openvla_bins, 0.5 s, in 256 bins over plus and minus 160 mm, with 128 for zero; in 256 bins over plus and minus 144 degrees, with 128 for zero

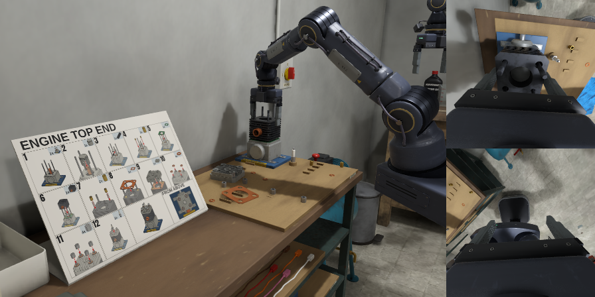R 725 -276 1309, 0 96 27, 96 -8 28, 110. L 158 -104 1405, -1 96 27, 80 16 -57, 94. Base. Camera 1298, 0 -96 -27

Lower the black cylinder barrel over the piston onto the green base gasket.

128 128 128 128 128 128 255 128 134 129 128 128 128 187 128 128 128
